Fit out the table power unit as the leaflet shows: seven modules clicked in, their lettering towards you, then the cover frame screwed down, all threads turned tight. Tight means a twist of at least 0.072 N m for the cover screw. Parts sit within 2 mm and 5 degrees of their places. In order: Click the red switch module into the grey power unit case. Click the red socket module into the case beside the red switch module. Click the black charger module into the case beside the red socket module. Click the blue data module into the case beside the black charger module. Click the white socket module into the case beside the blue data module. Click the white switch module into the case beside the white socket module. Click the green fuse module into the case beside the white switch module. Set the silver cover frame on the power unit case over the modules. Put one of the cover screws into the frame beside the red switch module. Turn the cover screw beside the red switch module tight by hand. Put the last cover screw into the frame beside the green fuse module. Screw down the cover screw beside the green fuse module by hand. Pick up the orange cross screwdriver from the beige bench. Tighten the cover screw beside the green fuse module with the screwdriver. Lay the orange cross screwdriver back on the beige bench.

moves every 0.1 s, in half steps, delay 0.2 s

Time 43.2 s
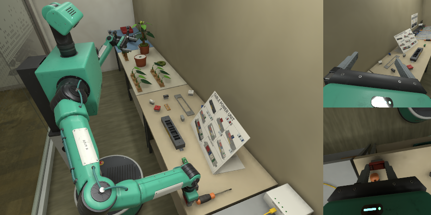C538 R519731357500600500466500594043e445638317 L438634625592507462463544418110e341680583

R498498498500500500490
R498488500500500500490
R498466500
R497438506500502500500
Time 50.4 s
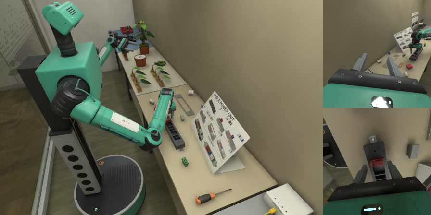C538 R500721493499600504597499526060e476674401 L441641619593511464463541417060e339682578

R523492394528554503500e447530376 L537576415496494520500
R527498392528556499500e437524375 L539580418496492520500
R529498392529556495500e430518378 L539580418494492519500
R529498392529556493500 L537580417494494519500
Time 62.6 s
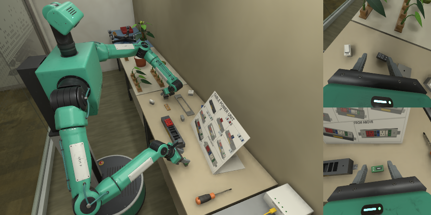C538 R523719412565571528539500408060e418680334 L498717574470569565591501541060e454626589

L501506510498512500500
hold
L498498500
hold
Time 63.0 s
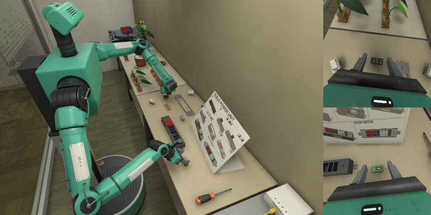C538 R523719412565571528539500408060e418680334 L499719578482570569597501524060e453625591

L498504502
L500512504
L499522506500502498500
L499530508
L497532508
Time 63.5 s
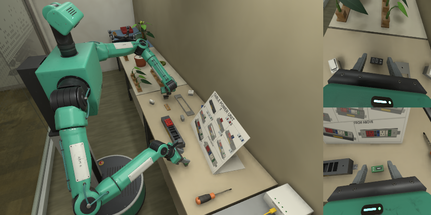C538 R523719412565571528539500408060e418680334 L499721579482570569597501524060e453627591

L500526504
L498518500500502500500
hold
hold
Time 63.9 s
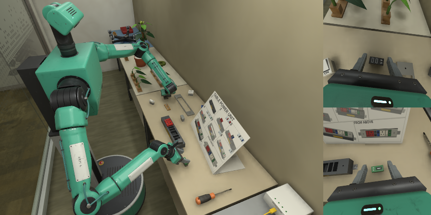C538 R523719412565571528539500408060e418680334 L499728580483570569597500523060e453631589

hold
L498498502500500498460
L498498502500500498460
L498498500500500500460
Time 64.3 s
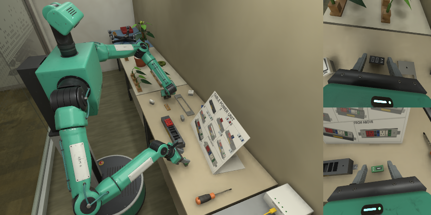C538 R523719412565571528539500408060e418680334 L499728580484570569597500522060e453631590

L500498500500500500490
L500490500500500500490
L498470500500500500490
L496446496500496500500e501468508
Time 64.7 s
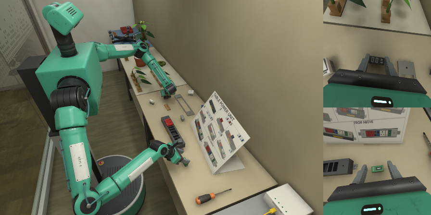C538 R523719412565571528539500408060e418680334 L499728580484570569597500522043e453630590

L495422487500488500500e501456510
L495420469500470500500
L492448441500444502500
L492478419500424502500e537526450
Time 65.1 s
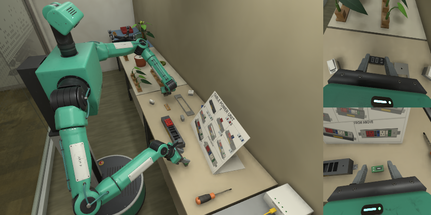C538 R523719412565571528539500408060e418680334 L499715578480571568596499529043e453623592

L493496411500418502500e542520442
L495498409500418500500e531528451
L493498409500420500500
L493500409500420500500
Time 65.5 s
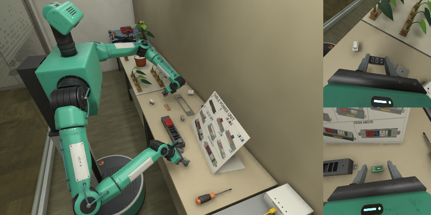C538 R523720412565571528539500408060e418680334 L498711561446571546565500576043e460628581

L497500409500418500500
L502500408500418500500
L506500408500418500500e488528503
L506500408500418500500e482520514
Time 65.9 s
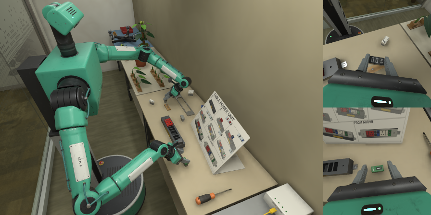C538 R523719412565571528539500408060e418680334 L497711540430571507509500600043e460636578

L507500410500418498500e477518524
L509500410500418498500
L513500411498418498500
L515500411498418498500
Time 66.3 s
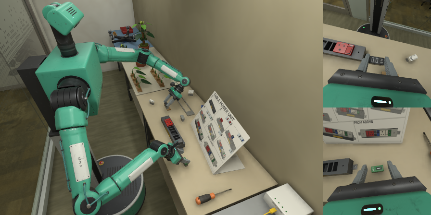C538 R523719412565571528539500408060e418680334 L499711519439571465450499586043e455640583

L517500413500418498500e462512534
L517500415500418498500e469504531
L519500417500416498500
L518502425502422498500
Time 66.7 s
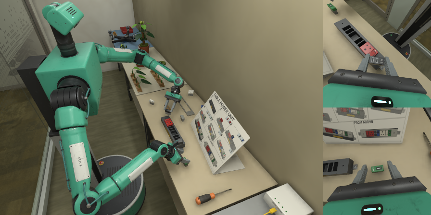C538 R523719412565571528539500408060e418680334 L502711500471571436409500541043e447643590

R498498500 L515500437500432498500
L512500445500442496500
L509508457500456496500
L505514470500468498500e526482481
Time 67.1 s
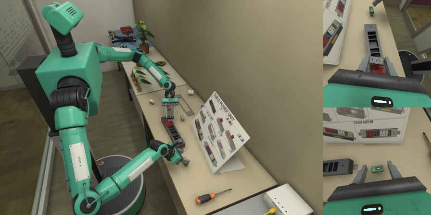C538 R523719412565571528539500408060e418680334 L506712484509571430401499487043e448640591

L499510486498482500500e515490488
L498502496
hold
hold
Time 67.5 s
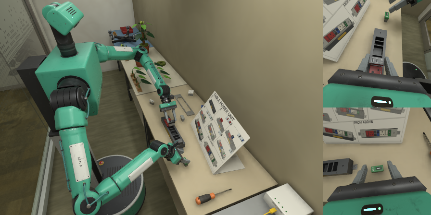C538 R523720412565571528539500408060e418680334 L507714479523571433405500467043e451637589

L496498500
hold
L496500500
L492502499500500498500
L490504497500502498500
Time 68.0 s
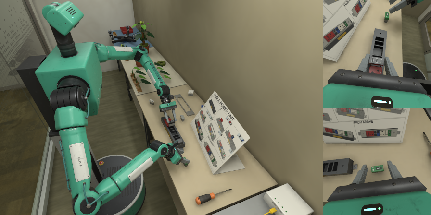C538 R523720412565571528539500408060e418680334 L507714479523571433405500468043e451637589

L492506499
L494508499
L496510500
L498510500
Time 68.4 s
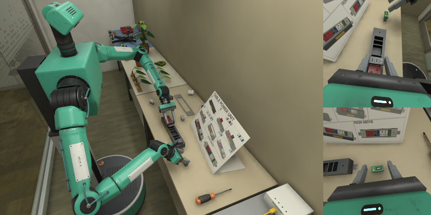C538 R523720412565571528539500408060e418680334 L506716478523570433405501469043e451638589

L498508502
L498508502
L498510500
L498510500
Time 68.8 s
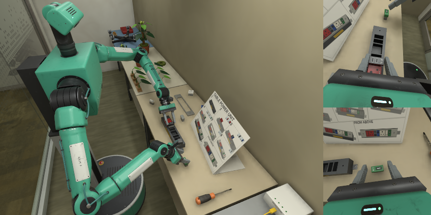C538 R523720412565571528539500408060e418680334 L506719478523570433405501469043e450640588

L498508500
L498508500
L498510502
L496512502
